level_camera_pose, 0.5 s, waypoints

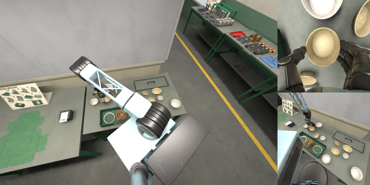R -432 1133 627, -1 100 2, -20 -2 98, 107, tips 0 -68 176, 30 58 178, 0 62 178, -30 58 178. Base. Camera 1186, 0 85 53, 100 0 0
R392783407499600502480498598107t500500500i500500500m500500500r500500500 B500500500

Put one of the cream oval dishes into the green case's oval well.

R392775407500600502480498598091t500507500i500496500m500495501r500496500
